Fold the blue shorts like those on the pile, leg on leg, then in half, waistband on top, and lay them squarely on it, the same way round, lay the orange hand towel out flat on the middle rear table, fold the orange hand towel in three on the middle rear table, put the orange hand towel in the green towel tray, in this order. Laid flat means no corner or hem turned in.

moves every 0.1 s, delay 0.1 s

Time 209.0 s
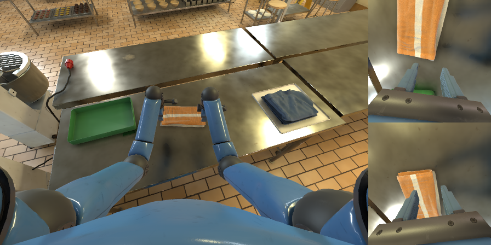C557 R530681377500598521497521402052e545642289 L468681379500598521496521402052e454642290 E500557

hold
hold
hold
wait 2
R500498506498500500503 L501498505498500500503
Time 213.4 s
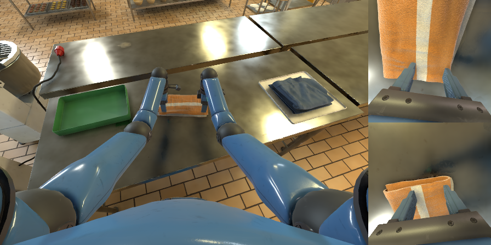C557 R530679392500600500496500400063e543622313 L472679393500600500496500400063e458621314 E500557

hold
L500501500
L500500500500500500497
hold
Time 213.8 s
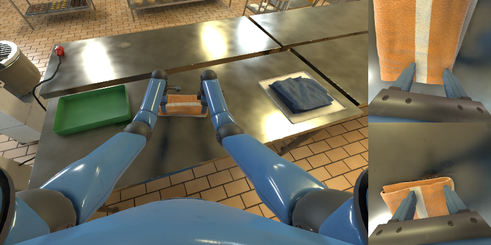C557 R530680392500600500496500400063e543622313 L472680393500600500496500400063e458621314 E500557

hold
hold
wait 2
R500504500 L500504500
R500507500 L500507500500500500503
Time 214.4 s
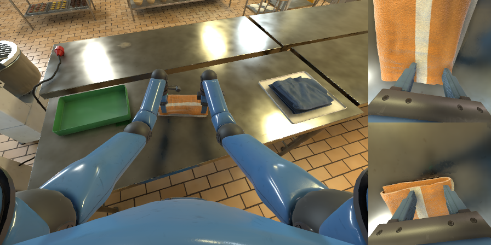C557 R530680392500600500496500400063e543622313 L472680393500600500496500400060e458621314 E500557

R500506500 L500505500
hold
hold
R500503500
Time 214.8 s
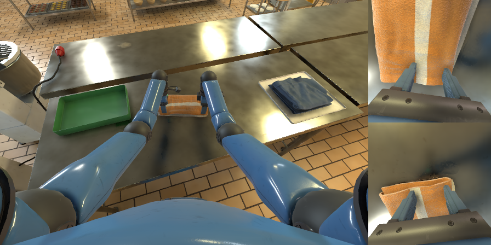C557 R530682393500600500496500400063e543622314 L472682394500600500496500400062e458621315 E500557

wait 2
R500503500500500500490 L500503500500500500490
L500503500500500500490
L500503500500500500490
hold
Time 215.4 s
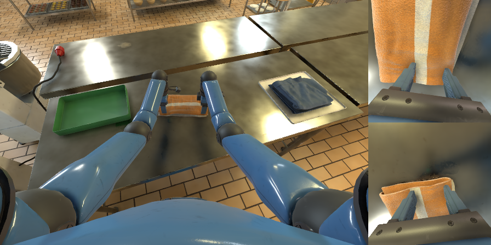C557 R530682392500600501496501400059e543622314 L472682394500600500496500400062e458621315 E500557

hold
hold
R500503500500500500491 L500503500500500500492
hold
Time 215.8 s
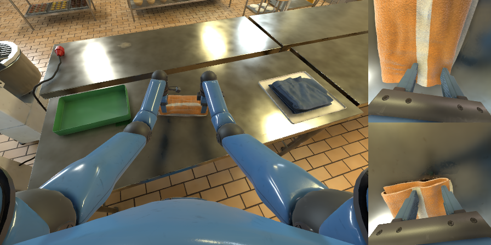C557 R530682392500600501496501400053e543622314 L472682394500600500496500400053e458621315 E500557

hold
hold
hold
hold
hold
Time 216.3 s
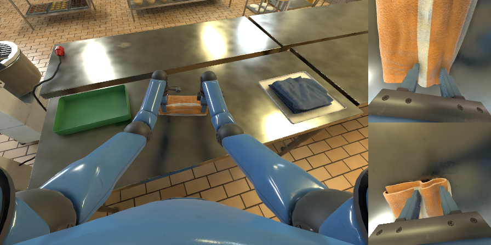C557 R530682392500600501496501400044e543622313 L472682394500600500496500400045e458621315 E500557

hold
R500503500499500500492 L500503500500500500490
L500503500500500500490
hold
hold
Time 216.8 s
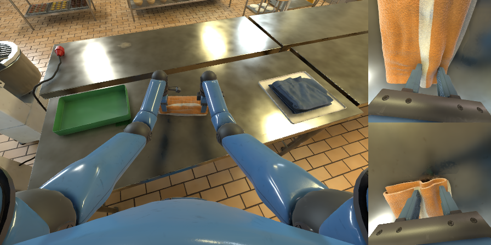C557 R530682392500600500496500400044e543622314 L472682394500600500496500400036e458621315 E500557

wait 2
L500503500500500500503
hold
L500503500499500500497
hold
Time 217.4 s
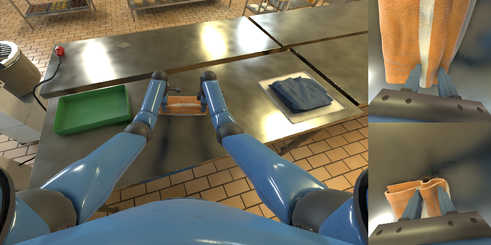C557 R530682392500600500496500400037e543622314 L472682394500600501496501400038e458621315 E500557

hold
L500503500500500500509
hold
hold
R500503500500500500490 L500503500500500500492
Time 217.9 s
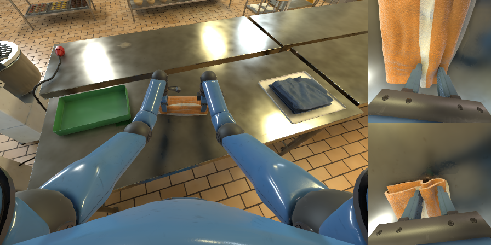C557 R530682392500600500496500400037e543622314 L472682394500600500496500400036e458621315 E500557

R500503500500500500490
R500503500500500500490 L500503500500500500490
L500503500500500500490
L500503500500500500490
hold
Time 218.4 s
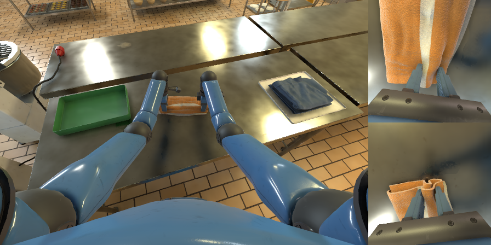C557 R530682392500600501496501400028e543622313 L472682394500600500496500400029e458621315 E500557

R501504500500500500492 L500503501499500500491
hold
hold
hold
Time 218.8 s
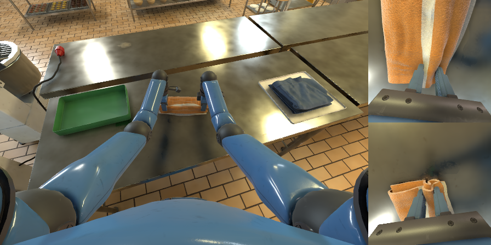C557 R530682393500600501496501400022e544623313 L472682394500600500496500400028e458621315 E500557

hold
R500503499499500499496
R500503499499500499490 L500504500500500500490
hold
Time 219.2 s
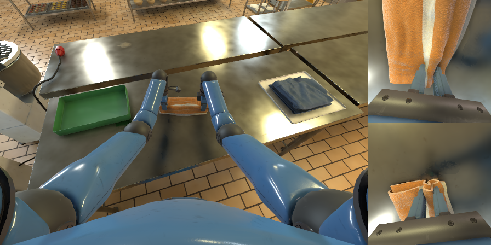C557 R530682392500600501496501400021e543622313 L472682394500600500496500400022e458621315 E500557

hold
R501504500500500500491 L500504499500500500491
R501504500500500500491 L500504499500500500491
R501503499499500500493 L499503499500500500493
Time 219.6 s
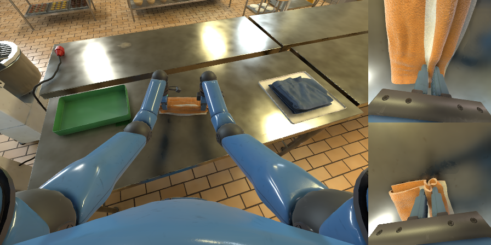C557 R530682393500600501496501400015e543622313 L472682394500600501496501400014e458621315 E500557

R501504499499499500493 L499503499499500500493
R501504500500499500493 L500504499499500500493
R501503500500500500500
hold
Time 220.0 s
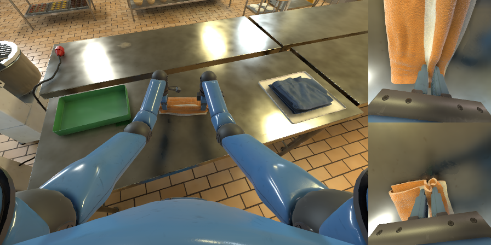C557 R530682392500600501496501400014e543622313 L472682394500600500496500400014e458621315 E500557

hold
hold
hold
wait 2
R501497499 L500497500
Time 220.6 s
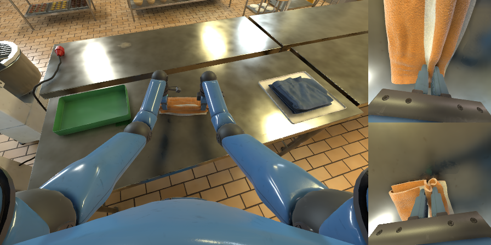C557 R530682393500600501496501400014e543622313 L472682394500600501496501400013e458621315 E500557

R501490499 L500490500
R500485500 L500484500
R500481500 L499480499
R500480499 L499481499
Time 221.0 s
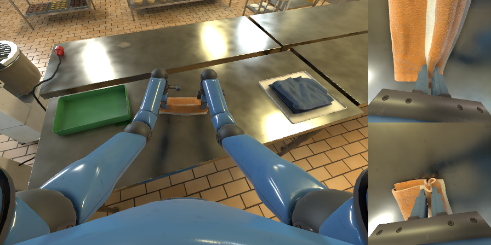C557 R530678392500600501496501400014e543623312 L472678393500600500496500400013e458621314 E500557

R500484499 L500484499
R500491500 L500490500
hold
hold
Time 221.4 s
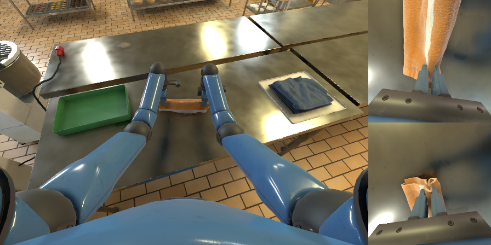C557 R530672392500600501496501400014e543622313 L472671393500600500496500400013e458621315 E500557

hold
hold
R499490501502500500500 L499491501502499500500
R497481502503500500500 L497481503504499500500
